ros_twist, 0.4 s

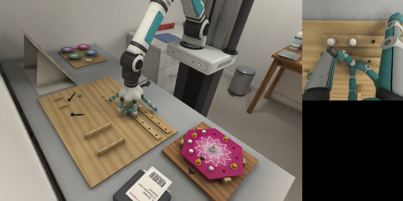R 590 114 819, 0 0 -100, 80 60 0, 15, tips 0 -15 132, 111 -36 131, 9 13 133, -9 12 133, -113 -36 129. Base. Camera 975 635 1378, -56 -57 -60, -75 65 8

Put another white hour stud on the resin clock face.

twist: {linear: {x: 0.000, y: 0.000, z: 0.000}, angular: {x: 0.00, y: 0.00, z: 0.00}}
gripper: {position: 0.000}
thumb: {thumb_x: 0.000, thumb_y: 0.018, thumb_z: -0.013}
index: {index_x: -0.008, index_y: 0.004, index_z: 0.008}
middle: {middle_x: -0.010, middle_y: -0.015, middle_z: -0.013}
ring: {ring_x: 0.012, ring_y: -0.014, ring_z: -0.013}
little: {little_x: 0.009, little_y: 0.002, little_z: 0.010}
cmd_vel: {linear: {x: 0.000, y: 0.000}, angular: {z: 0.000}}
